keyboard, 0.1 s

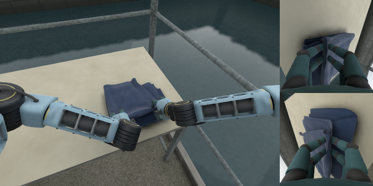R 80 516 363, -26 73 63, 28 68 -68, 3, tips 18 -5 130, 19 14 130, -19 16 129, -19 -5 131. L -92 515 292, -26 73 63, -28 -68 68, 3, tips 18 10 131, 19 -9 130, -19 -10 130, -19 8 131. Base. Head -6 49. Camera 590, 0 75 66, 100 0 0

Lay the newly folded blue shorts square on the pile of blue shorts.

R> d1 f1 s2 x3 L> f1 s2 x3
